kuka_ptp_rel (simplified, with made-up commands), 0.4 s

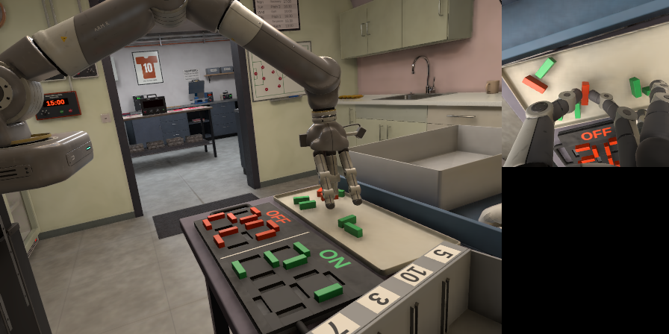R joints -6 59 -13 70 -5 61 76, 741 -25 54, -1 -4 -100, -16 -99 4, 9, tips 0 -18 176, 30 115 165, 0 15 179, -30 111 167. Torso joints 842. Camera 398 -765 337, 19 95 -24, 97 -22 -11

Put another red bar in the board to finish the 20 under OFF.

PTP_REL {A1 2.53, A2 -11.06, A3 1.06, A4 18.92, A5 1.42, A6 -9.88, A7 -6.28}
GRIP(0.0)
SET_thumb({thumb_x 0.0, thumb_y -1.2, thumb_z -0.1})
SET_index({index_x 0.0, index_y -5.6, index_z 2.7})
SET_middle({middle_x 0.0, middle_y 1.1, middle_z 0.2})
